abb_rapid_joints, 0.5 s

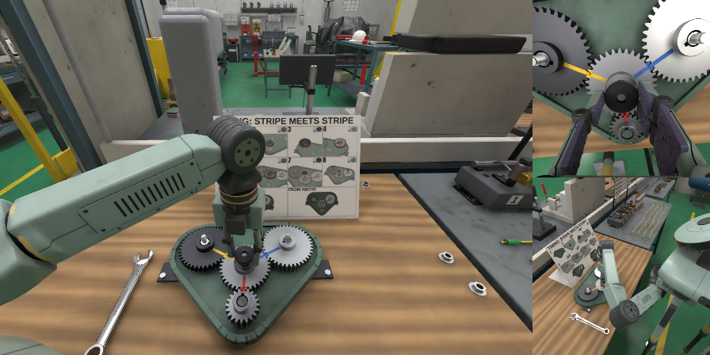R joints -93 106 65 129 62 98 -48, 523 131 91, 0 0 -100, 11 -99 0, 42. Torso joints 587. Base. Camera 242 20 484, 80 18 -57, 22 -98 0
MoveAbsJ [-93.2,106.1,64.8,129.2,61.5,98.4,-48.2], vmax, fine, tool0;
g_MoveTo 41.7;
Set_torso [586.5];
Set_base [0.0,0.0,0.0];

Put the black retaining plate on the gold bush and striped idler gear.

MoveAbsJ [-93.3,105.4,66.2,130.2,62.9,97.4,-48.4], vmax, fine, tool0;
g_MoveTo 32.4;
Set_base [0.0,-0.1,0.0];
